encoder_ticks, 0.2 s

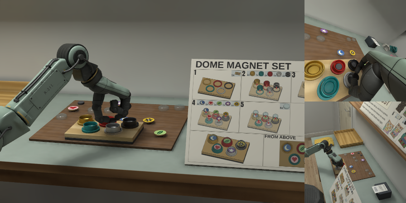R joints 29 -2 125 -8 -87 11, 476 -227 62, 0 0 -100, 74 -67 0, 9, tips 22 36 129, 24 74 131, 8 54 76, -13 51 68. Torso joints 632. Base. Camera -882 -771 622, 90 28 -32, 28 -96 -3
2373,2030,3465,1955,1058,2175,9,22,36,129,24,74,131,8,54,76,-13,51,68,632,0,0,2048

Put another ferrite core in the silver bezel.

2371,2025,3458,1954,1070,2179,0,22,41,127,25,68,129,8,54,76,-13,51,67,632,0,0,2048
